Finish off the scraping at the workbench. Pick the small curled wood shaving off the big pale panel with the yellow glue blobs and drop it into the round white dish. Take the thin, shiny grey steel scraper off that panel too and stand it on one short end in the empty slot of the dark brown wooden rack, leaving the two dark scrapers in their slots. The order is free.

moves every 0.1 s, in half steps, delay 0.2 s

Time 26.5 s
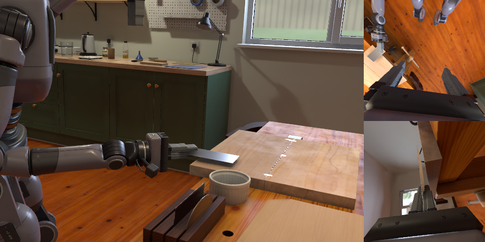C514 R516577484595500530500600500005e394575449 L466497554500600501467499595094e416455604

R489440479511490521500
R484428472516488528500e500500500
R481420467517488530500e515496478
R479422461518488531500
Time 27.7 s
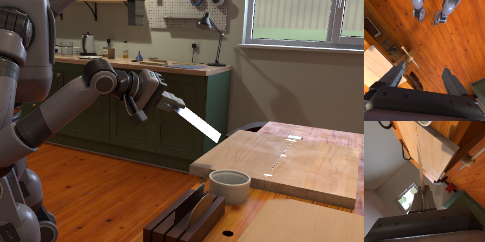C514 R503542464576537553446581521005e405566429 L466497554500600501467499595094e416455604

R475474423509498535500
R479480422507498536500
R484490419508500538500
R490496417508504538500
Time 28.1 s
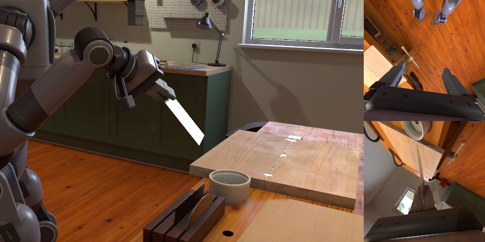C514 R497534449563551559426563524005e410556417 L466497554500600501467499595094e416455604

R495504415507506536500
R502512414507508536500
R511522415505510537500e507434460
R520528417504512535500e512426462
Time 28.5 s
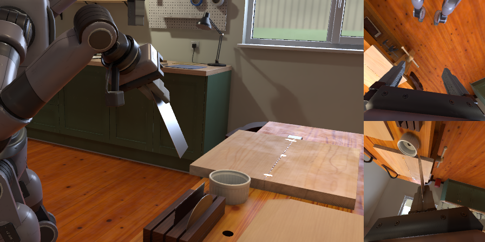C514 R495533432548562562413540528005e414546409 L466497554500600501467499595094e416455604

R530536419506514534500
R538542422505516533500
R537540434503514527500
R529528452502512519500
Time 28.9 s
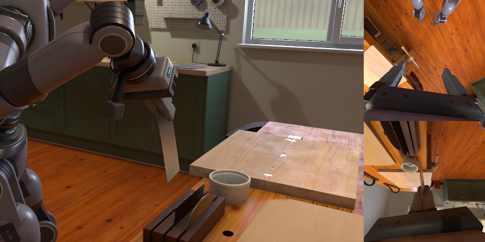C514 R499538415536570562408515536005e418532402 L466496554500600501467499595094e416455604

R516514476
R505506491
hold
hold
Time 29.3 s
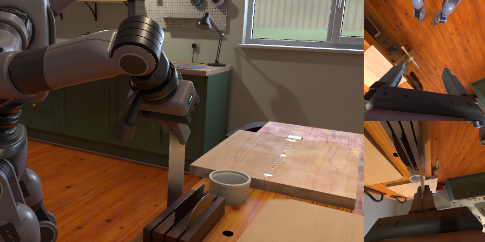C514 R505544404530573561410500544005e424521400 L466497554500600501467499595094e416455604

R500506500
R500512500
R500516500
R500518500
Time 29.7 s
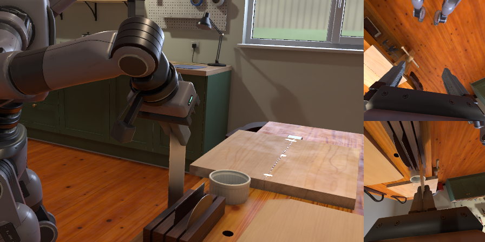C514 R505545404530573561410501544005e424521400 L466497554500600501467499595094e416455604

R500516500
R500512500
hold
hold
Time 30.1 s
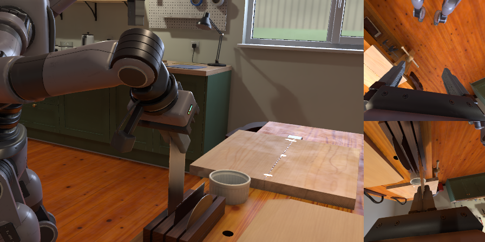C514 R505549404530573561410501544005e424523401 L466497554500600501467499595094e416455604

hold
R500504500
R500510500
R498516501
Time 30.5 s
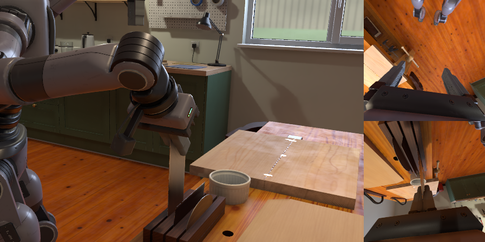C514 R505549404530573561410501544005e424523401 L466497554500600501467499595094e416455604

R498518501
R500516500
R500514500501500502511
hold
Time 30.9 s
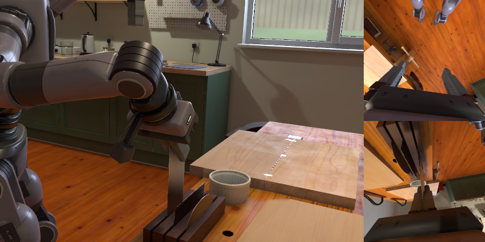C514 R505553404530573561410501544005e423524401 L466497554500600501467499595094e416455604

hold
hold
hold
hold
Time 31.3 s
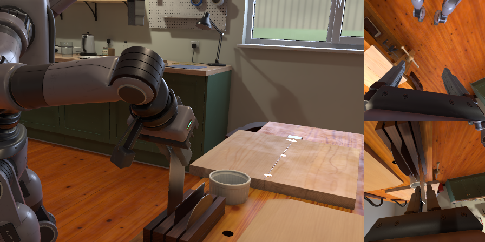C514 R505554404530573561410500544016e424525401 L466497554500600501467499595094e416455604

R495480489500500500540
R489458474500500500540
R481432460500500500515
R477420453
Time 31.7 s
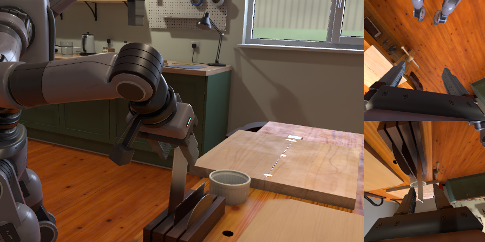C514 R504551403530573561410500544056e424524401 L466497554500600501467499595094e416455604

R479424457
R484444468
R490470482500500500500
hold
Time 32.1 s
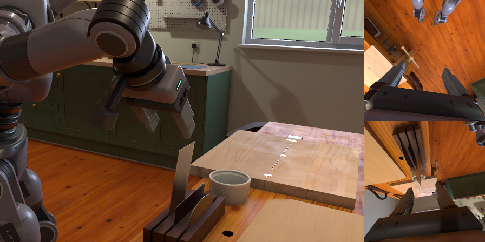C514 R500536394530573561410500544060e425516399 L466497554500600501467499595094e416455604

R500500500
hold
hold
hold
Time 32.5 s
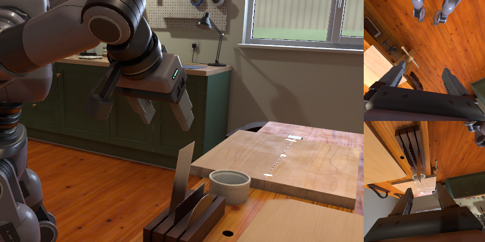C514 R499534393530573561410500544060e426514399 L466497554500600501467499595094e416455604

hold
hold
hold
hold
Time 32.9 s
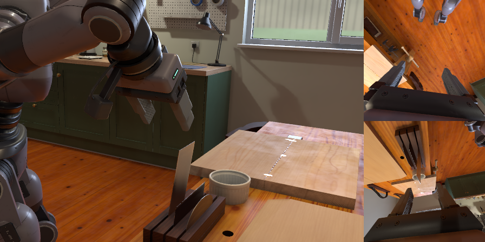C514 R499534393530573561410500544060e426514399 L466497554500600501467499595094e416455604

hold
hold
hold
hold
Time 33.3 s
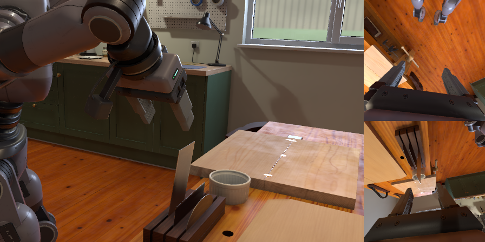C514 R499534393530573561410500544060e426514399 L466497554500600501467499595094e416455604

done
